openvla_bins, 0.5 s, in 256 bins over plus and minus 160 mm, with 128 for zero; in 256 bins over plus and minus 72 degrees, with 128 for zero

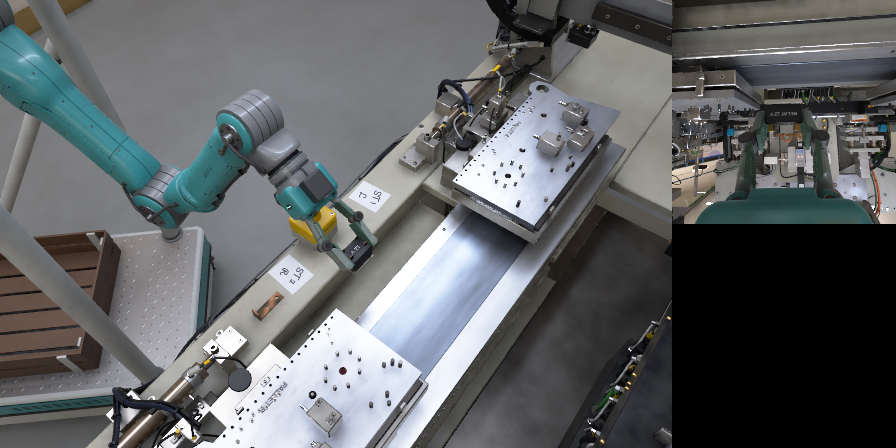R 28 37 762, 63 76 15, 67 -63 40, 41. Camera 834, -6 -58 -81

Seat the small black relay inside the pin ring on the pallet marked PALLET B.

110 184 61 130 125 128 83
